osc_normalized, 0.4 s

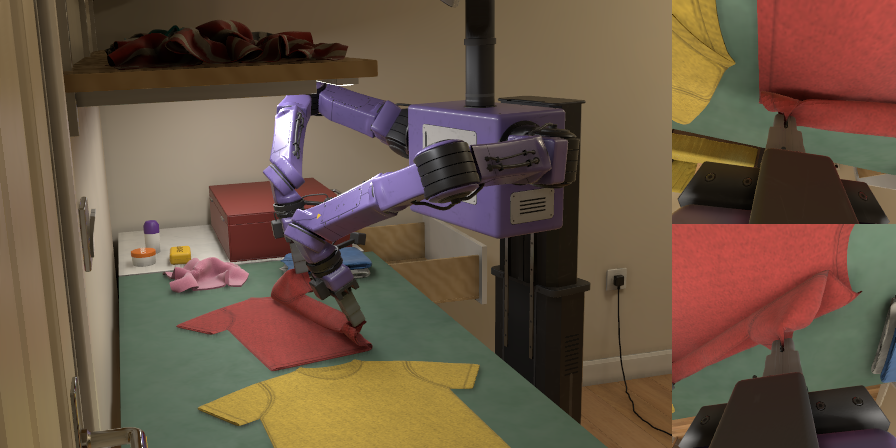R 381 -218 881, -13 4 -99, -29 -96 0, 3. L 384 48 840, -44 1 -90, -3 -100 0, 3. Base. Camera 1120 1484 1398, -43 -88 -22, -89 45 -4

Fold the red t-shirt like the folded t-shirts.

[-0.005, 0.002, 0.002, 0.000, 0.000, 0.000, 1.00, -0.001, -0.001, -0.001, -0.005, -0.007, 0.001, 1.00, 0.000, 0.000, 0.000]
